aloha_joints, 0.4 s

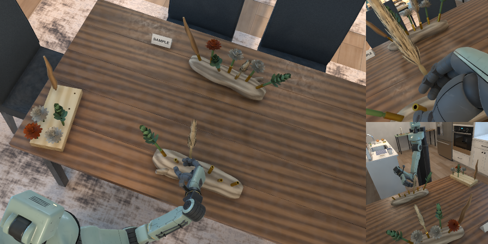R joints 21 26 112 56 -102 32, 629 30 152, -6 82 -57, 100 1 -10, 30, tips 20 31 148, 31 81 150, 8 81 150, -13 48 79. Torso joints 439. Camera 146 -364 1746, 35 31 -89, 78 -62 9
[0.368, 0.461, 1.952, 0.974, -1.774, 0.555, 0.26, 0.020, 0.031, 0.148, 0.031, 0.081, 0.150, 0.008, 0.081, 0.150, -0.013, 0.048, 0.079, 0.439]

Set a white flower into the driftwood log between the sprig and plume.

[0.275, 0.252, 2.193, 0.978, -1.737, 0.655, 0.26, 0.020, 0.031, 0.148, 0.030, 0.080, 0.149, 0.008, 0.081, 0.150, -0.013, 0.048, 0.079, 0.439]
